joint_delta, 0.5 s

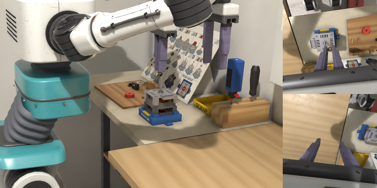R joints 123 52 -102 100 -68 101 -133, 439 -272 268, 1 0 -100, 0 100 0, 64. L joints 104 18 -92 96 -77 92 -101, 424 29 177, 0 1 -100, -2 100 1, 15. Torso joints 329. Base. Camera -267 -1302 575, 40 86 -31, 91 -42 2

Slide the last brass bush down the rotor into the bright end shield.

R499500499498502504498500 L501469508481506501509485 B500500500
